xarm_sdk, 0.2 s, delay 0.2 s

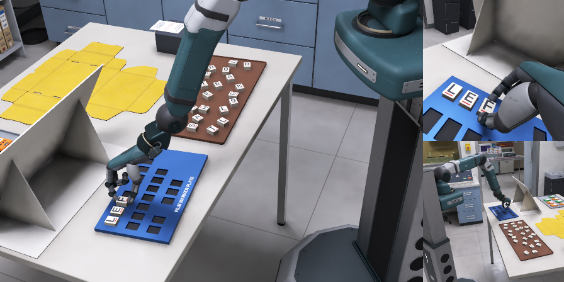R 712 33 27, 19 36 -91, 88 -48 0, 13, tips 16 26 124, 16 64 125, 7 45 62. Base. Camera 689 1049 937, -16 -78 -61, -97 23 -5
arm.set_servo_cartesian([712.4, 33.3, 27.1, -179.9, -24.1, 61.6])
arm.set_gripper_position(117)
arm.move_thumb(15.6, 25.9, 124.1)
arm.move_index(15.7, 63.7, 125.0)
arm.move_middle(6.9, 44.6, 62.5)
base.move(0.0, 0.0, 0.0)

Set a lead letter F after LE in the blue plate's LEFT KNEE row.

arm.set_servo_cartesian([712.6, 33.4, 30.4, -179.9, -24.1, 61.6])
arm.set_gripper_position(0)
arm.move_thumb(16.3, 38.8, 121.0)
arm.move_index(17.3, 51.6, 121.5)
arm.move_middle(6.9, 44.6, 62.4)
